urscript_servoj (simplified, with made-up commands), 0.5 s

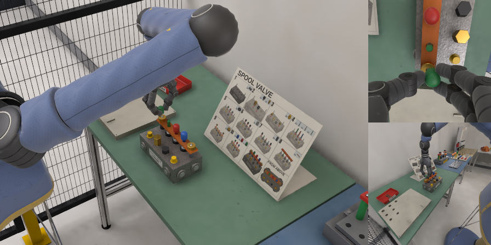R joints 124 31 -120 123 -65 17 5, 635 -119 150, 1 1 -100, -99 12 0, 11, tips 0 -17 176, 15 18 178, -15 16 178. Torso joints 670. Base. Camera -191 -1191 1174, 51 59 -63, 75 -66 0
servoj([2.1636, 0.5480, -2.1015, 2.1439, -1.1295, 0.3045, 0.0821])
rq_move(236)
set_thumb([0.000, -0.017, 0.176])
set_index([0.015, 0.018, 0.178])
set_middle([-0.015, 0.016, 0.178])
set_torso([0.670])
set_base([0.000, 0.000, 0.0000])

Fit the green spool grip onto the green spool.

servoj([2.1756, 0.6092, -2.1425, 2.1514, -1.1410, 0.2937, 0.0156])
rq_move(255)
set_thumb([0.000, -0.009, 0.173])
set_index([0.015, 0.010, 0.175])
set_middle([-0.015, 0.010, 0.176])
set_torso([0.669])
set_base([0.000, 0.000, 0.0004])
